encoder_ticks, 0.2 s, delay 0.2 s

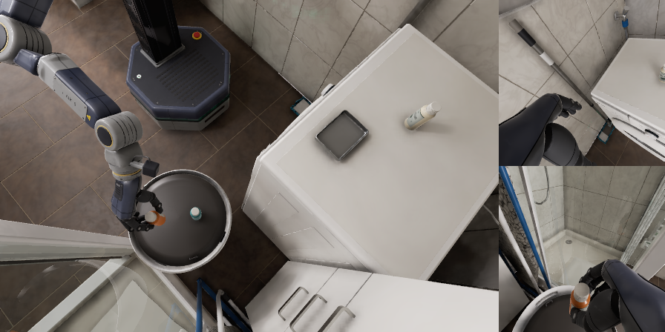R joints 63 63 -81 68 27 -59 101, 618 -504 740, 47 15 -87, 22 -97 -5, 25, tips 15 28 124, 21 68 125, 4 69 125, -13 63 121, -28 65 109. L joints -40 103 44 57 -92 -108 39, 573 145 1116, 5 -16 -99, -47 -88 12, 96, tips 15 12 123, 21 -106 124, 4 -106 125, -13 -107 122, -28 -104 102. Torso joints 441. Camera 804 -432 1461, -16 26 -95, 70 71 8
2769,2770,1125,2818,2356,1375,3203,25,15,28,124,21,68,125,4,69,125,-13,63,121,-28,65,109,1598,3224,2552,2691,996,818,2489,96,15,12,123,21,-106,124,4,-106,125,-13,-107,122,-28,-104,102,441

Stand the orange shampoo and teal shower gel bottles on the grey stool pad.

2722,2679,1095,2659,2266,1520,3265,11,17,45,118,21,56,122,4,63,123,-13,63,121,-28,66,109,1598,3224,2552,2692,996,818,2489,96,15,12,123,21,-106,124,4,-106,125,-13,-107,122,-28,-104,102,441
